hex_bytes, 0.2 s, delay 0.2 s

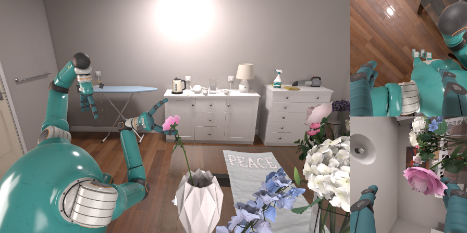R -30 311 852, 92 -28 -27, 26 96 -11, 126, tips 0 -75 146, 12 75 146, -12 74 146. L -405 307 925, 0 100 0, 64 0 -77, 126, tips 0 75 145, 12 -74 147, -12 -74 147. Camera 726, -1 34 94, 100 2 0

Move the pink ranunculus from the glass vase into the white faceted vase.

7C087E74D80878A823000800800800800800800800800800800800800800800800000800800800800800800800800800
